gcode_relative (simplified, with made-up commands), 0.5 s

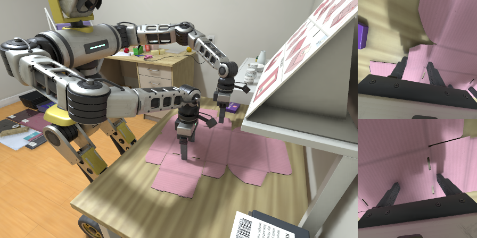R 484 -44 15, 1 0 -100, 8 -100 0, 96. L 562 176 37, 1 -10 -100, 9 -99 10, 52. Base. Camera 666 -561 473, -33 79 -52, 92 38 -1

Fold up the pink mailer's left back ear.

T1 G91 G1 X0.0 Y0.0 Z0.0 A0.0 B0.0 C0.0 S96.0
T2 G91 G1 X-2.5 Y22.3 Z0.8 A-15.1 B-1.6 C0.1 S50.3
